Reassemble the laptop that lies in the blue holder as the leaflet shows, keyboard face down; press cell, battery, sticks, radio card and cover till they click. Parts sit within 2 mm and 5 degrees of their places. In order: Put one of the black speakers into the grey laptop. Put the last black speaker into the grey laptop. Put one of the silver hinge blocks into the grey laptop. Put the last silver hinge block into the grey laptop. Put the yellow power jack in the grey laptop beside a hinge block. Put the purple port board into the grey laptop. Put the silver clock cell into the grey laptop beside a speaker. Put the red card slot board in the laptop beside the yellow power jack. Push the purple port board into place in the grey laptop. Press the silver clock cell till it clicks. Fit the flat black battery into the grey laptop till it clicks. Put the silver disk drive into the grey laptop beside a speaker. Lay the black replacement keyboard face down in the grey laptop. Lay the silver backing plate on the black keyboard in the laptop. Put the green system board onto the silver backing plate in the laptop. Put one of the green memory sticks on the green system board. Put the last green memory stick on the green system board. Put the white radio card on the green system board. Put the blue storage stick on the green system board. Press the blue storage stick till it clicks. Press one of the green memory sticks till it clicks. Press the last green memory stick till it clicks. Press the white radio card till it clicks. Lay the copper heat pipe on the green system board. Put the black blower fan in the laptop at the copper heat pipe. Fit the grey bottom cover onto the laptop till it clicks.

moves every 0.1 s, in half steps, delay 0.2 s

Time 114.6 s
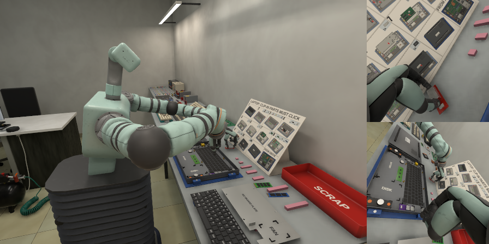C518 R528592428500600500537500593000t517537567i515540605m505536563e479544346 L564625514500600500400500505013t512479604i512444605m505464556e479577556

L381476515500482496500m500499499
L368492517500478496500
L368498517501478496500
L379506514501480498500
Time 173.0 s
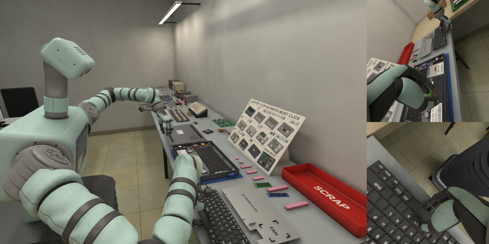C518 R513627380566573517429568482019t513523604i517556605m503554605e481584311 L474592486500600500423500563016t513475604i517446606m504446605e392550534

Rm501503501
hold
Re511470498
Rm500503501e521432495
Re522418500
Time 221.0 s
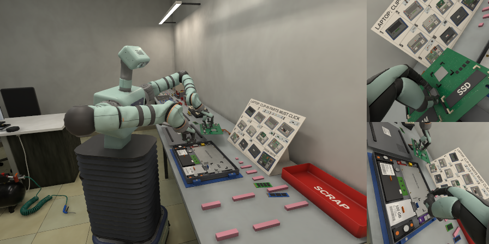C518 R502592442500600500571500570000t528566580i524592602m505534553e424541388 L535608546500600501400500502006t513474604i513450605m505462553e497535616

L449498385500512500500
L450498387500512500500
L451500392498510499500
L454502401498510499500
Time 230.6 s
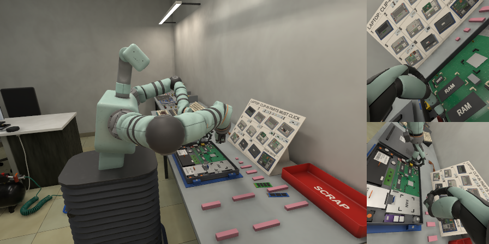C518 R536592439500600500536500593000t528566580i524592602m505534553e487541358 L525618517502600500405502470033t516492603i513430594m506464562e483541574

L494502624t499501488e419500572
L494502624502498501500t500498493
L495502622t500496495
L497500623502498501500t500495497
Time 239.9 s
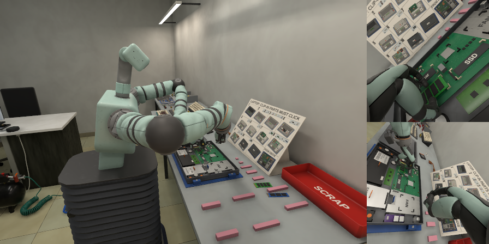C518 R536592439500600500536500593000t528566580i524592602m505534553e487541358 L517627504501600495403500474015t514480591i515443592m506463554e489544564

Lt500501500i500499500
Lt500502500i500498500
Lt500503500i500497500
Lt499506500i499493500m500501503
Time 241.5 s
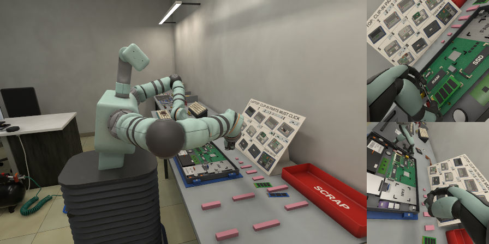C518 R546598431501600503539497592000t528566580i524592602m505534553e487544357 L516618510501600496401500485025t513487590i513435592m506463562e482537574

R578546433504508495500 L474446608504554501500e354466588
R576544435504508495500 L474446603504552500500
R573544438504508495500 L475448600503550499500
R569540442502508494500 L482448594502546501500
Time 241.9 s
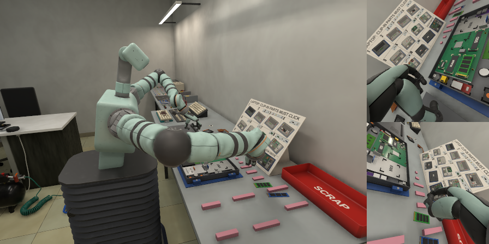C518 R564609417502600507545493589000t528566580i524592602m505534553e491552359 L510606533499600498403500524025t513487590i513435592m506463562e452530598

R562536449501508496500 L483454585502542501500
R549526461501506496500 L485464569502534501500
R533516474501504496500 L488472549500524500500
R516508485 L492484527499514502500
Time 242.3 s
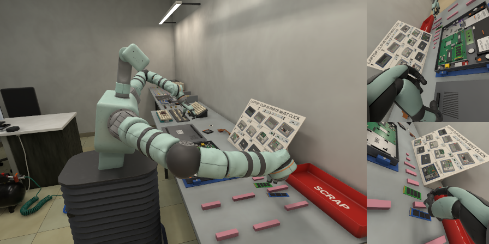C518 R580618404505599510549489586000t528566580i524592602m505534553e498563364 L506595554500600500417500556025t513487590i513435592m506463562e427530605

hold
L498496499502500501500
hold
hold
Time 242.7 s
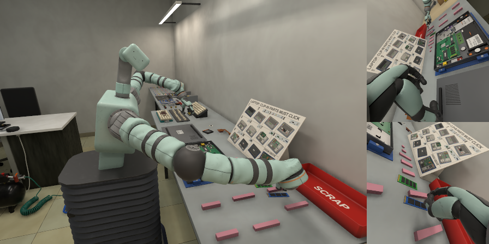C518 R584621400506599511550487585000t528566580i524592602m505534553e501566367 L504592561500600499425500566025t513487590i513435592m506463562e422531606

hold
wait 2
L496498499
hold
hold
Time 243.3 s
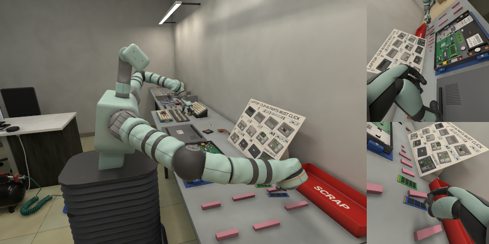C518 R584621400506599511551488585000t528566580i524592602m505534553e501566367 L504592561500600500425500566025t513487590i513435592m506463562e423531606

R500520500e507526511
R500542500e507544515
R498546499e510540514
R496540499
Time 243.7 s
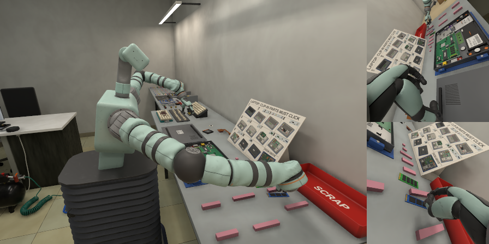C518 R585625400506599511550488585000t528566580i524592602m505534553e501568368 L504592561500600500425500566025t513487590i513435592m506463562e422531606

R486522492
R474502488500500500500
R467498485
R467498485
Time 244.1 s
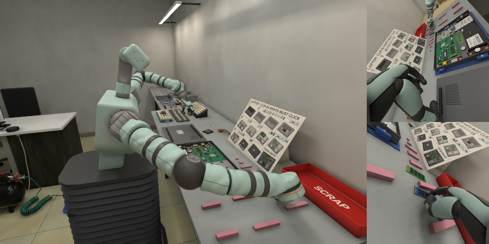C518 R583632399506599511551487585000t528566580i524594601m505534553e501574368 L504592560500600500425500566025t513487590i513435592m506463562e422531606

R469498486i500498501
R471498487i500497501
R469498486
R470498484
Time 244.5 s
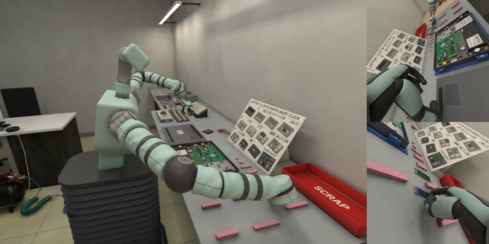C518 R577632396507599511551487585000t528566580i524594601m505534553e495572363 L504592560500600500425500566025t513487590i513435592m506463562e422531606

R470498484i500497501e478500485
R473496488
R482484491
R493470497
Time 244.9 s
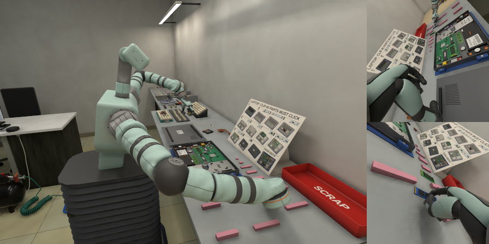C518 R570632392506599511551487585000t528566580i524592602m505534553e488570357 L504592560500600500425500566025t513487590i513435592m506463562e423531606

R497456501i501500500
R499448502i500501500
R497454501
R497466501
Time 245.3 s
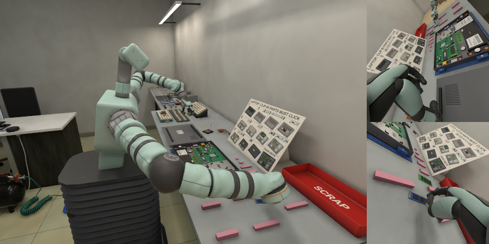C518 R569625392506599511551488585000t528566580i524591602m505534553e487566356 L504592560500600500425500566025t513487590i513435592m506463562e423531606

R498482499
hold
hold
hold
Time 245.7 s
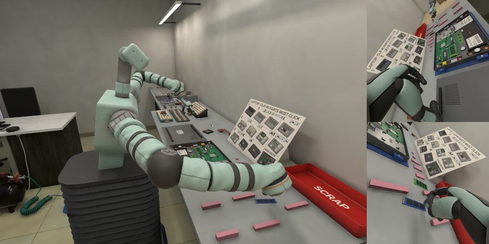C518 R569619392506599511551488585000t528566580i524592602m505534553e487563355 L504592560500600500425500566025t513487590i513435592m506463562e423531606

R502496518
R507498537500498500500
R513498556500496500500
R516500572500494500500
R517500575500494500500
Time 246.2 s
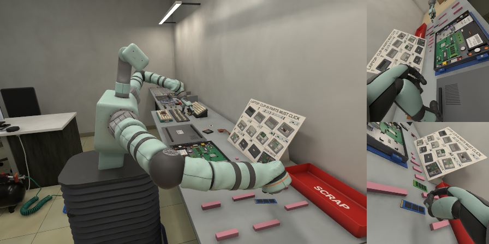C518 R570619395506599511550488586000t528566580i524592602m505534553e488564356 L504592560500600500425500566025t513487590i513435592m506463562e423531606

R517502568500496500500
R512502554
R506500536501498498500
R502498518
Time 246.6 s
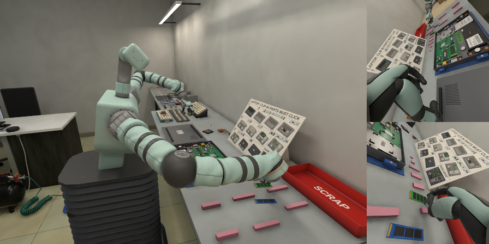C518 R575621413505599511547488588000t528566580i524592602m505534553e496568363 L504592561500600500425500566025t513487590i513435592m506463562e423531606

hold
hold
hold
hold
hold
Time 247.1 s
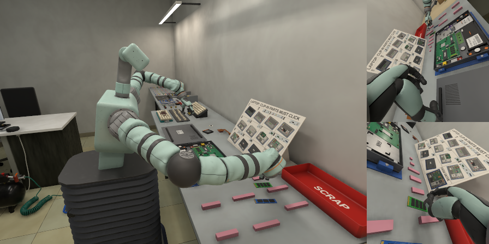C518 R575621416506599511546488588000t528566580i524592602m505534553e497569364 L504592560500600500425500566025t513487590i513435592m506463562e422531606

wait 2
R499520497
R499542497498498499500e509520510
R498544499
R496538500
R484522498
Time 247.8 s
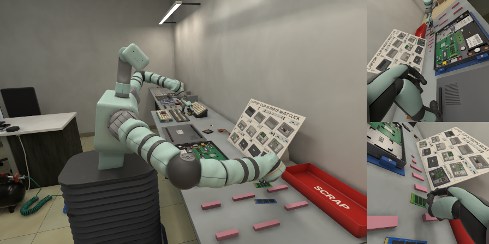C518 R575626416505599511545488588000t528566580i524592602m505534553e498571365 L504592560500600500425500566025t513487590i513435592m506463562e423531606

R472504496
R464498493i501499500
R464498493
R465498496
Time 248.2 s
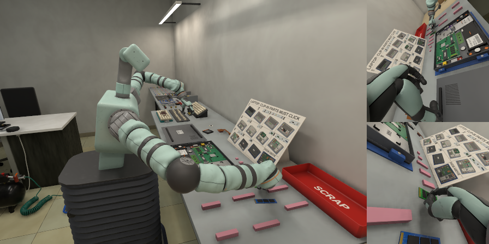C518 R572632415506599511545488588000t528566580i524594602m505534553e494572362 L504592560500600500425500566025t513487590i513435592m506463562e422531606

R469496497i500498501
R483482500499494502500
R497470507497488501500i500497501
R507472520495478502500i500499500
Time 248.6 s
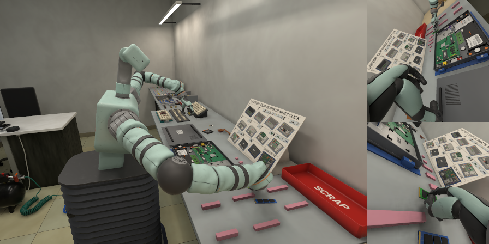C518 R566632414506599510545488588000t528566580i524594601m505534553e491570359 L504592560500600500425500566025t513487590i513435592m506463562e423531606

R510482530493470502500
R513488533491466501500i500501500
R513488533491464501500i500501500
R511486534491464501500
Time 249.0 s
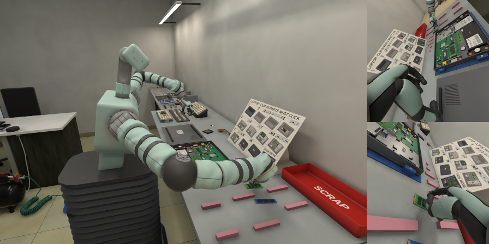C518 R566627418503600508531492595000t528566580i524591602m505534553e495571362 L504592560500600500425500566025t513487590i513435592m506463562e423531606

R510486531493466502500
R506490524493474502500
R504492517496482500500
R503494510498490499500
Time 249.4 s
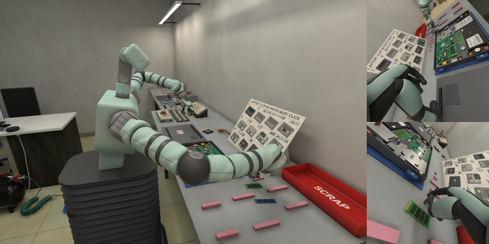C518 R570625426500600502501498600000t528566580i524592602m505534553e506573374 L504592561500600500425500566025t513487590i513435592m506463562e422531606

hold
hold
hold
Rt499498502i499500500
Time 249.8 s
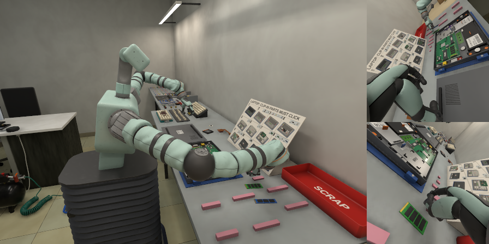C518 R570624427500600500495500600000t528566580i524592602m505534553e508573376 L504592561500600500425500566025t513487590i513435592m506463562e422531606

Rt499487513i497499501m500500502
Rt495463524i493498501m500501504
Rt490441523i491497502m500501506
Rt487438511i492497501m501501505
Rt489456500m501501504
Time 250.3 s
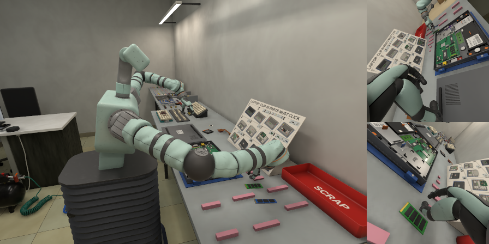C518 R570624427500600500495500600016t524533603i518591603m505534557e508573376 L504592561500600500425500566025t513487590i513435592m506463562e422531606

Ri498499500m500502503
hold
hold
hold
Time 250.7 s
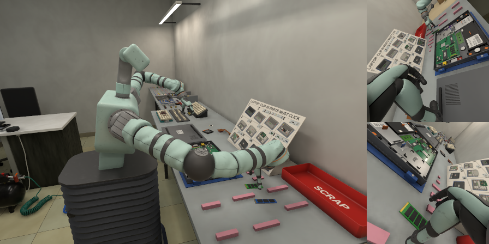C518 R570624427500600500495500600058t513491604i513589604m505536562e508573376 L504592561500600500425500566025t513487590i513435592m506463562e422531606

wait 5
R496500499t500507501i500493501
R496506500t500510499i500487495
R496510500499500502500t500513493i500483488
R496512500t500513487i500488487
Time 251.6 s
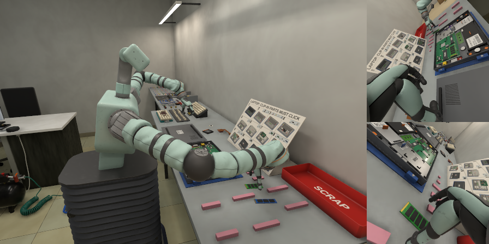C518 R570625427500600500495500600050t513496604i513581604m505537562e507574376 L504592561500600500425500566025t513487590i513435592m506463562e422531606

R497512501t500510488i500492492e504502508
R497514501t500506493i500497497
R496514500t500503497i500498500
R496514499500502500500t499501500i500498500
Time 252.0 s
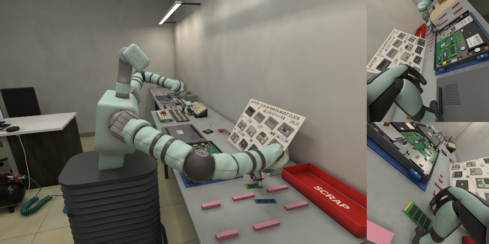C518 R570629428499600500495500600029t513510591i513567591m505537562e508574377 L504592561500600500425500566025t513487590i513435592m506463562e422531606

R498510499t500507499i501492499m500500499
R498508499t500503500i500498500m500500501
R498506499t501501500i500502501
R497504501i499504501m500500501
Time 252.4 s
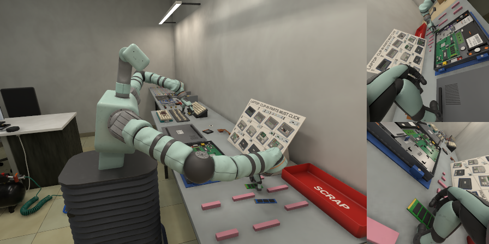C518 R570632427499600500496500600022t513515591i514562591m505537562e508576377 L504592561500600500425500566025t513487590i513435592m506463562e422531606

Rt500499500
hold
Ri500502500
hold
Rt500503500i500498501
R498498499t500505500i500496501
Ri500495500
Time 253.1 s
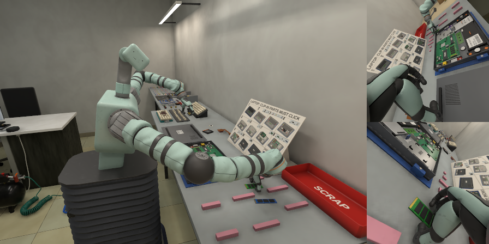C518 R570633428499600500496500600025t513513591i513565591m505537563e508577377 L504592561500600500425500566025t513487590i513435592m506463562e422531606

Ri501495500
Ri501495500
Rt501501500i501495500
Rt501503500i501495500
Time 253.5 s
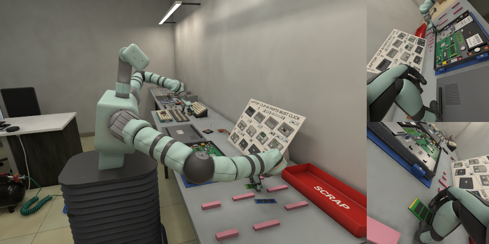C518 R570633428499600500496500600018t513518591i514561591m505537563e508577377 L504592561500600500425500566025t513487590i513435592m506463562e422531606

Rt501503500i500495501
Rt500500499i500499500m500500499
R498500499t500503498i500497498m500500498
Rm500500497
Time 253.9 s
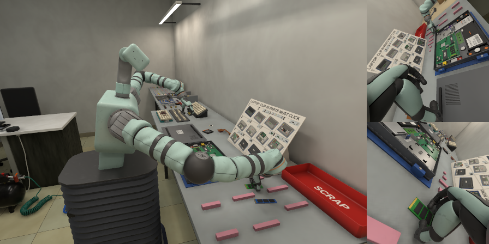C518 R570633428499600500496500600015t514519591i514557592m505536563e508577377 L504592561500600500425500566025t513487590i513435592m506463562e422531606

Rt500505499i500496499m500500497
Rt500504499i501495499m500500497
Rm500500497
R498498499
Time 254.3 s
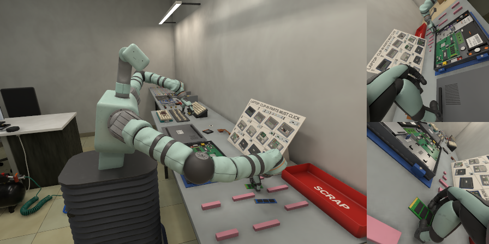C518 R570633428499600500496500600015t514519591i514558591m505537560e508577377 L504592560500600500425500566025t513487590i513435592m506463562e422531606

R497488501m500500497
R497478503
R490462515501506498500
R482450532501514498500m500501498
